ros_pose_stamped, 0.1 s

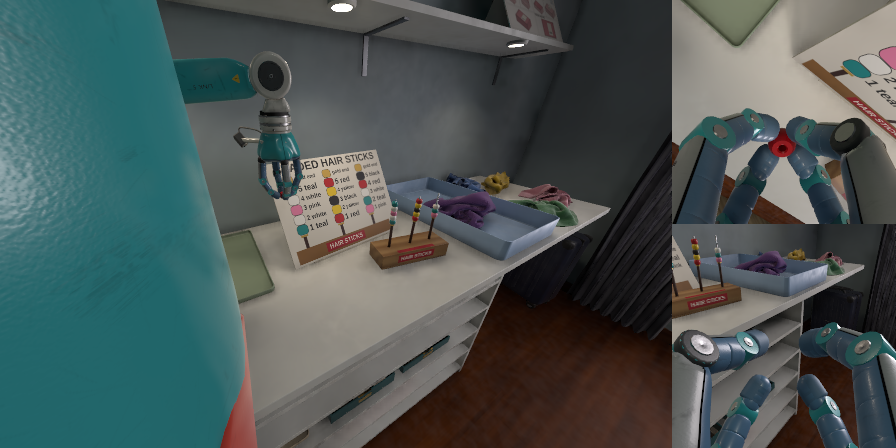R 320 -28 147, 85 53 -1, 38 -61 -70, 30, tips 0 -22 123, 22 0 123, 0 21 123, -22 0 123. L 274 539 237, 0 3 -100, 7 100 3, 12, tips 0 11 123, 13 0 123, 0 -14 123, -12 0 123. Base. Head 58 28. Camera 123 77 408, 47 75 -47, 85 -53 0
right_pose: {position: {x: 0.3201, y: -0.0281, z: 0.1467}, orientation: {x: -0.705, y: 0.074, z: -0.554, w: 0.437}}
right_gripper: {position: 0.0295}
right_thumb: {thumb_x: 0.0000, thumb_y: -0.0217, thumb_z: 0.1231}
right_index: {index_x: 0.0215, index_y: 0.0000, index_z: 0.1230}
right_middle: {middle_x: 0.0000, middle_y: 0.0212, middle_z: 0.1232}
right_ring: {ring_x: -0.0215, ring_y: 0.0000, ring_z: 0.1230}
left_pose: {position: {x: 0.2735, y: 0.5394, z: 0.2368}, orientation: {x: 0.033, y: 0.999, z: 0.016, w: 0.002}}
left_gripper: {position: 0.0119}
left_thumb: {thumb_x: 0.0000, thumb_y: 0.0115, thumb_z: 0.1234}
left_index: {index_x: 0.0133, index_y: 0.0000, index_z: 0.1228}
left_middle: {middle_x: 0.0000, middle_y: -0.0139, middle_z: 0.1227}
left_ring: {ring_x: -0.0122, ring_y: 0.0000, ring_z: 0.1230}
base: {forward: 0.0000, left: 0.0000, turn_left: 0.000}
head: {pan: 1.013, tilt: 0.488}

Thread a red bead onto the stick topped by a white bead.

right_pose: {position: {x: 0.3204, y: -0.0280, z: 0.1466}, orientation: {x: -0.705, y: 0.074, z: -0.554, w: 0.437}}
right_gripper: {position: 0.0294}
right_thumb: {thumb_x: 0.0000, thumb_y: -0.0218, thumb_z: 0.1228}
right_index: {index_x: 0.0213, index_y: 0.0000, index_z: 0.1232}
right_middle: {middle_x: 0.0000, middle_y: 0.0215, middle_z: 0.1233}
right_ring: {ring_x: -0.0213, ring_y: 0.0000, ring_z: 0.1232}
left_pose: {position: {x: 0.3239, y: 0.5241, z: 0.2398}, orientation: {x: 0.098, y: 0.995, z: 0.014, w: 0.005}}
left_gripper: {position: 0.0000}
left_thumb: {thumb_x: 0.0000, thumb_y: 0.0069, thumb_z: 0.1211}
left_index: {index_x: 0.0070, index_y: 0.0000, index_z: 0.1198}
left_middle: {middle_x: 0.0000, middle_y: -0.0076, middle_z: 0.1197}
left_ring: {ring_x: -0.0061, ring_y: 0.0000, ring_z: 0.1199}
